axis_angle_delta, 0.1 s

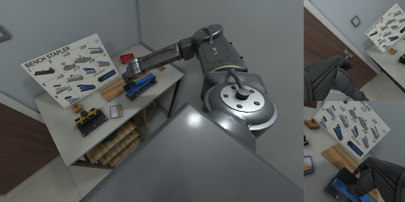R 529 -258 118, -6 0 -100, 100 0 -6, 16, tips 13 19 104, 13 56 105, 6 38 52, -9 36 47, -18 35 42. L 462 339 401, 0 0 -100, -100 0 0, 81, tips 13 10 103, 18 -89 104, 3 -90 105, -11 -90 102, -24 -88 86. Base. Camera 103 -46 673, 38 -36 -85, -68 -73 0

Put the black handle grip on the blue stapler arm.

right position: 0.4 0.1 -0.2; rotation: 0.10 1.00 0.00 5.1; gripper: 0.0; thumb: 0.1 1.2 -0.3; index: 0.2 -1.2 -0.3; middle: 0.0 0.0 0.0; ring: 0.0 0.0 0.0; little: 0.0 0.0 0.0
left position: 0.0 0.0 0.0
base: 0.0 0.0 0.0
